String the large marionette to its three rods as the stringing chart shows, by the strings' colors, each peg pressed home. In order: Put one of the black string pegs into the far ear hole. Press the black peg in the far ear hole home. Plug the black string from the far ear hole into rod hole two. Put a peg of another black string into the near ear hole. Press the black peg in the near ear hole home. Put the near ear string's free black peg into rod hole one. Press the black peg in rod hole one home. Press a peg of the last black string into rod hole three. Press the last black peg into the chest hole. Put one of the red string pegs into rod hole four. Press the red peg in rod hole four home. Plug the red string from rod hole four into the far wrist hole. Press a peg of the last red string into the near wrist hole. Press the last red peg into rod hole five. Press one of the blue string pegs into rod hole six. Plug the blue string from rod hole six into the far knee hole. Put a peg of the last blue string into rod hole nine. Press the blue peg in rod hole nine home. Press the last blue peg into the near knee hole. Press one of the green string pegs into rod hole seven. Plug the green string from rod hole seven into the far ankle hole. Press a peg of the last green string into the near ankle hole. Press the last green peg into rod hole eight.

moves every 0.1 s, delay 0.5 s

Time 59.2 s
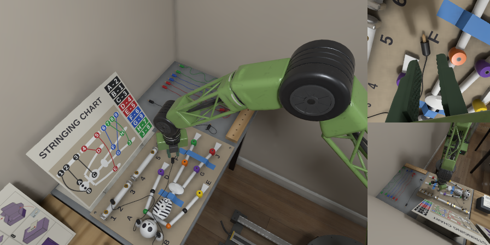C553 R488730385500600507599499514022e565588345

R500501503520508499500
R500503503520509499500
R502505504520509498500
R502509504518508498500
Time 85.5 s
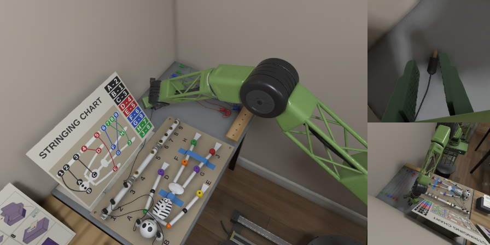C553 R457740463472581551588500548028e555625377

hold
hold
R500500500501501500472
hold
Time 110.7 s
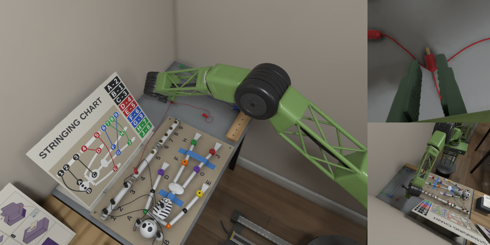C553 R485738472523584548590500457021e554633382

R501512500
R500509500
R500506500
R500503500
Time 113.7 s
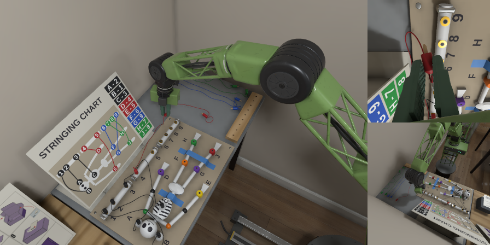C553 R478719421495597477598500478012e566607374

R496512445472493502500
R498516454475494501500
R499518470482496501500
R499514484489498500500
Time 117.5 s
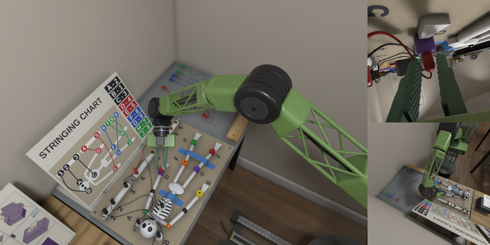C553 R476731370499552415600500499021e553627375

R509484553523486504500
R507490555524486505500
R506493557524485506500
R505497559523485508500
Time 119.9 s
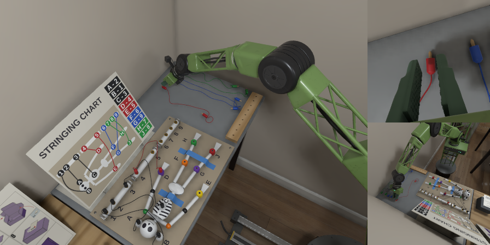C553 R471736496447578533553500584021e574629403

R500502498498506499500
R499504498498507498500
R499506499499508497500
R500508499499507498500
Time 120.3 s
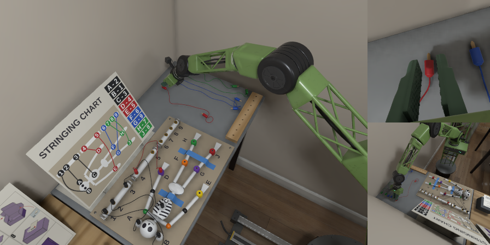C553 R471737496447578534553500585021e574630403

R500509499499505499500
R501511500499503499500
R500511500
R500508500
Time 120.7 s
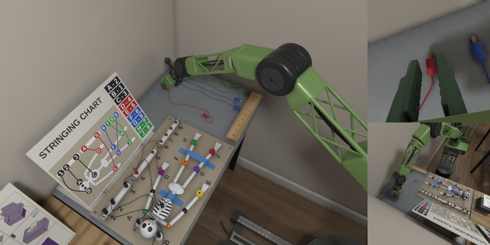C553 R471739496452580537561500579021e572631402

R500505500
hold
hold
hold
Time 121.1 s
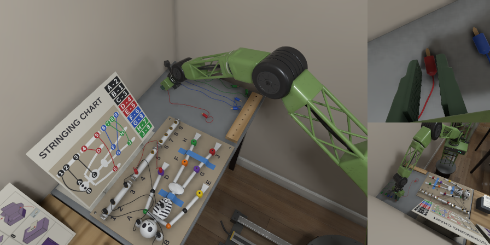C553 R471743495455581538565500576021e570633401

R500500500500500500479
hold
hold
hold
hold
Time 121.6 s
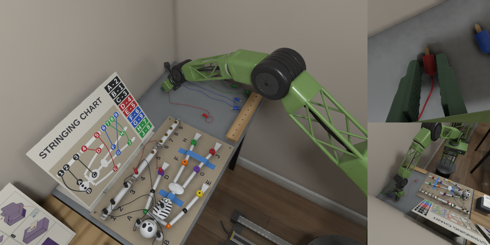C553 R471744495455581538565500576021e570634402

hold
hold
hold
R501494498499500499500
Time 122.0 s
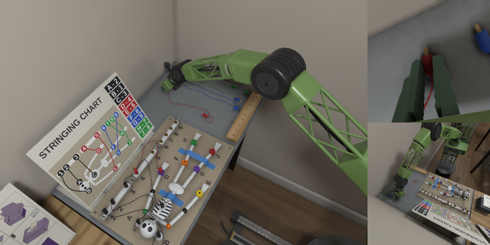C553 R471744495455581538565500576013e570634402

R502486493498499498500
R505476481496498495500
R509471469494497492500
R512470457492496490500
R514472448491495488500
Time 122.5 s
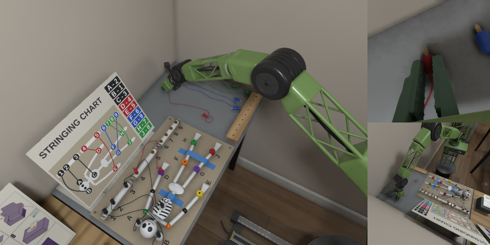C553 R471744495456581538565500576012e570634401

R515475444490495487500
R517477442490495487500
R517481441490495487500
R517482440491494486500
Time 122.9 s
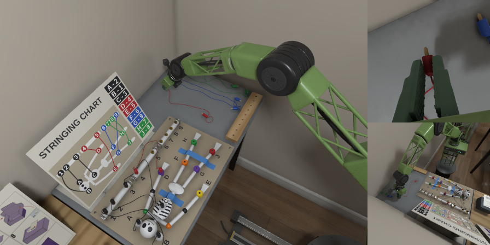C553 R474732482463588529562500578012e572621395

R517486439491494485500
R518488438490495485500
R519491438490494485500
R519493438491494484500
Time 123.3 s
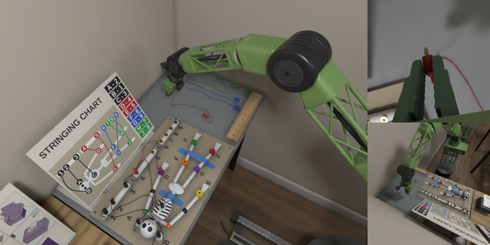C553 R481722458478596515556500583012e573606383

R519495438492494484500
R519498438492494483500
R520500438492494483500
R518503438492494483500
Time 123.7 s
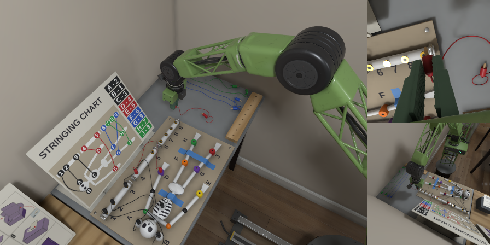C553 R489716431498600501548500587012e572597371

R519504439492494482500
R519505440492494482500
R519507440493494481500
R519507440494494481500
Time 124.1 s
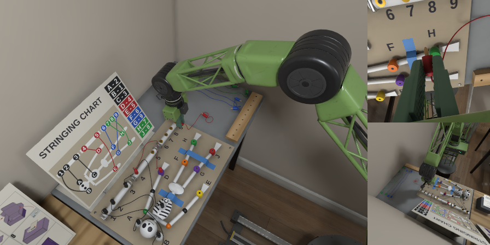C553 R498715404522597491540499592012e568593360

R518510441494494481500
R518511443494494481500
R516514449495494481500
R514516457496494483500
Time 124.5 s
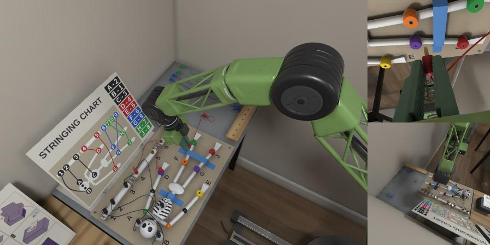C553 R506717378548587484532500595012e561595348

R509515472497496488500
R505513486498498493500
R502508495
hold
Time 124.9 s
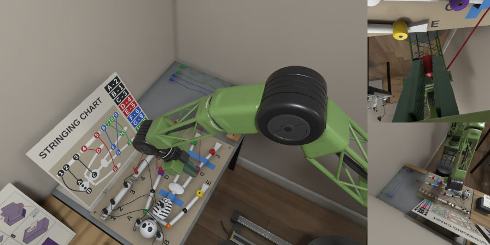C553 R514721354571569484523499597012e551601336

R500500500500500500500
hold
R500500500
hold
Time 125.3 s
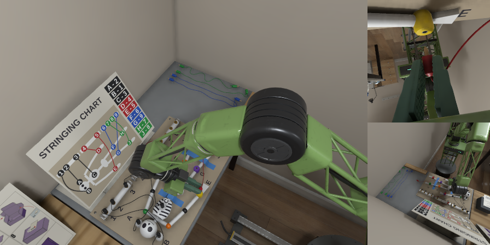C553 R517727346579559485519500598012e545608332

hold
hold
hold
R499504502
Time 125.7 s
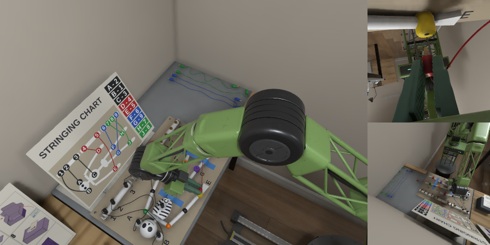C553 R517727346579559485519500598012e545608332

R498508505500500499500
R498510504
R500509502
R501508500
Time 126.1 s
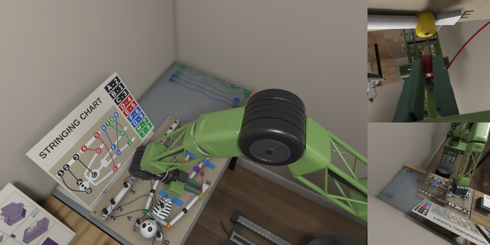C553 R517727346579559485519500598012e545608332

R500509500
R500509500
R500509500
R501509499
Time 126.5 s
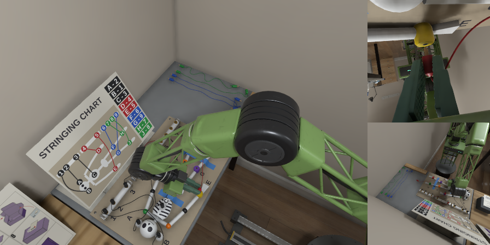C553 R516730347580558485519500598012e543611333

R501510499
hold
hold
R500503499
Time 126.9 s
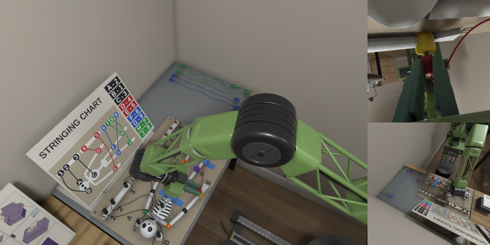C553 R516733348580558485518500598012e542613334

R500501500
R500500500
hold
hold
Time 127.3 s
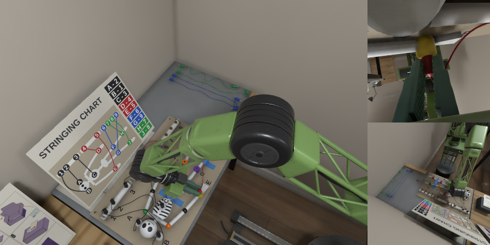C553 R516734348581557485518500598012e541614334

R499500499500500500510
R499500499500500500509
hold
hold
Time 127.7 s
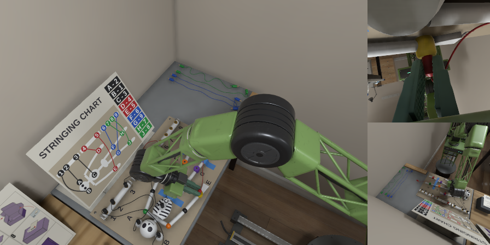C553 R516734348580558485518500598012e542613334

hold
R500500500
hold
hold
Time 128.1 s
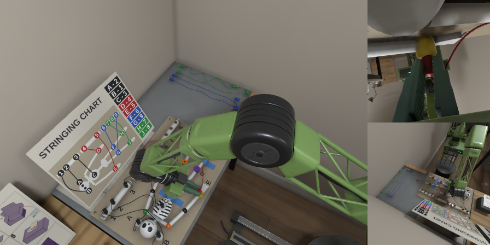C553 R516734348580558485518500598012e542614334

hold
hold
R495495502500499501500
R489488505500498501500
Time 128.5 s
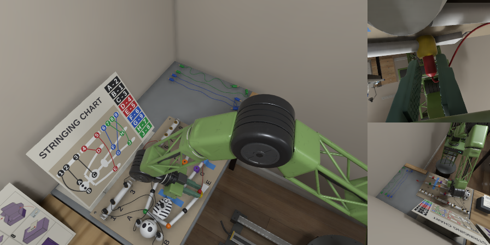C553 R516734348580558485518500598021e542613334

R486477516500492503500
R489470529500486505500
R502469541500480508500
R515474550500476509500
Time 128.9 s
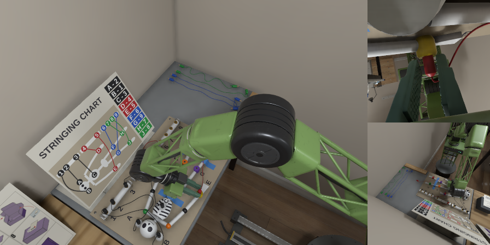C553 R515733348580558485518500598021e542613334

R523476552500474509500
R526478553499474509500
R527479552497475509500
R527479553496475509500
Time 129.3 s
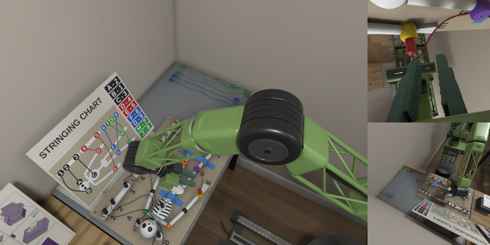C553 R512722360576564500499501600021e547605333

R527481552496475509500
R529482552496475508500
R532486551495475507500
R534490550494476507500
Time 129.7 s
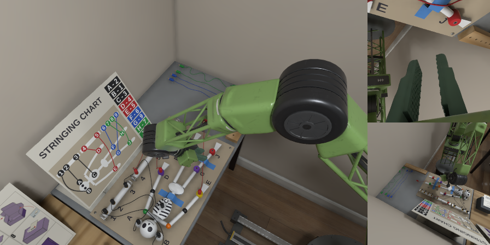C553 R523712382562574525462501592021e563587336

R536494547493476506500
R537498544493477505500
R536503540493478504500
R533506534494481504500
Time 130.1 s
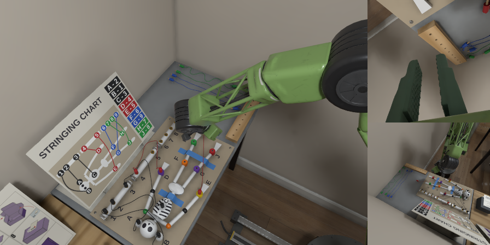C553 R535704405540583539430500572021e583571343

R523508523496486503500
R513507513497491501500
R505505505498495500500
hold
